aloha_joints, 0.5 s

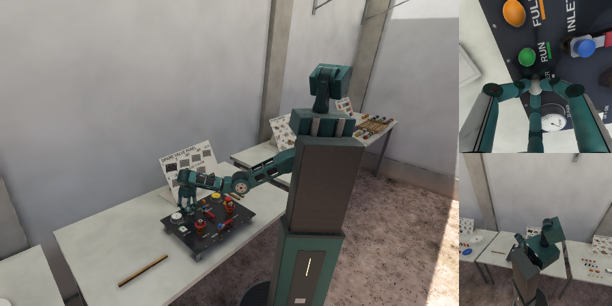R joints -88 50 51 -40 -96 -99, 165 548 82, 0 0 -100, -100 -3 0, 16, tips 0 -17 152, 14 8 152, -14 8 152. Torso joints 677. Base. Camera -894 360 899, 91 -2 -42, 0 -100 4
[-1.545, 0.866, 0.897, -0.702, -1.683, -1.736, 0.11, 0.000, -0.017, 0.152, 0.014, 0.008, 0.152, -0.014, 0.008, 0.152, 0.677, 0.000, 0.000, 0.000]

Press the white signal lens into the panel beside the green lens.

[-1.543, 0.882, 0.798, -0.697, -1.622, -1.686, 0.09, 0.000, 0.008, 0.137, -0.015, -0.011, 0.129, 0.017, -0.010, 0.128, 0.676, 0.000, 0.000, 0.000]
